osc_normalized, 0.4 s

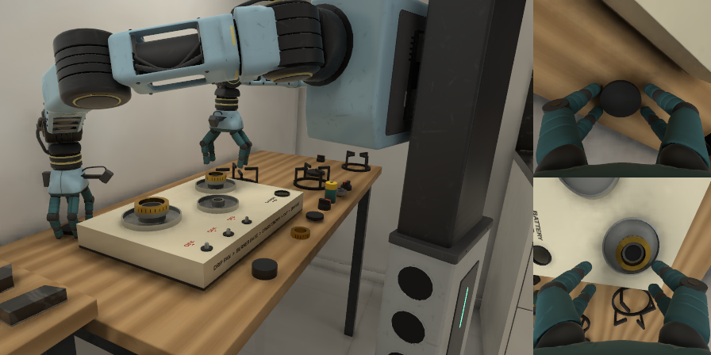R 446 31 129, 1 0 -100, 89 45 1, 78, tips 18 -47 131, 19 47 131, -19 47 131, -19 -47 131. L 536 394 17, 0 0 -100, -77 64 0, 56, tips 18 36 131, 19 -36 131, -19 -36 131, -19 35 131. Base. Camera -288 666 361, 65 -71 -28, -73 -68 3

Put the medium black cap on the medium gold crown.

[-0.089, -0.597, 0.002, 0.008, 0.007, -0.090, -0.41, 0.000, 0.000, 0.000, 0.000, 0.000, 0.000, 0.000, 0.000, 0.000, 0.000, 0.000, 0.000, 0.002, -0.001, -0.003, 0.000, 0.000, 0.000, -0.02, 0.000, 0.000, 0.000, 0.000, 0.000, 0.000, 0.000, 0.000, 0.000, 0.000, 0.000, 0.000, 0.000, 0.000, 0.000]
